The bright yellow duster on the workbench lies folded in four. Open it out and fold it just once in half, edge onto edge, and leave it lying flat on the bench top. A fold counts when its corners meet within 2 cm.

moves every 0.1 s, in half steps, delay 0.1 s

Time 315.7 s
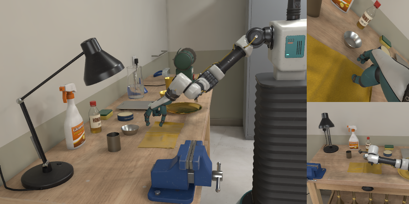C516 R498616569496600501403496525046t515535625i521596626m504596625r490541566l479539559e567581631

R501514502
R501516502
R503512500
R504504502
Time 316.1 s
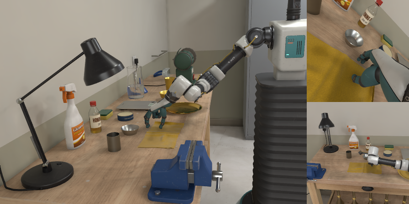C516 R498619569496600501403496525046t515535625i521596626m504596625r490541566l479539559e568582631

hold
hold
hold
Ri500494500m500492500
Ri500482501m500485500
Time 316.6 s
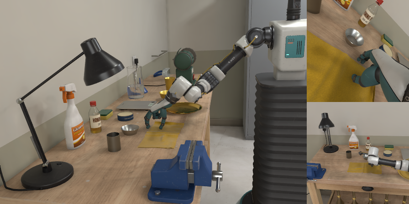C516 R498620569496600501403496525045t516535625i521596626m504596625r490541566l479539559e569583631

Ri501482501m499487501
Ri500483500m499488501
Ri500486499m500488500
Rm500487500
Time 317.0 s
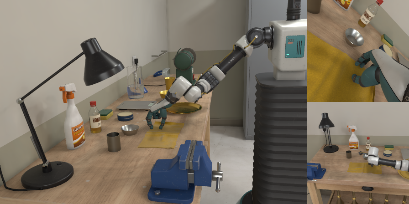C516 R498620569496600501403496525026t516536625i521575626m503579626r490541566l479539559e569583631

Rm501490499
hold
hold
hold
R503498500501500502500t499504500i502495500m502496500
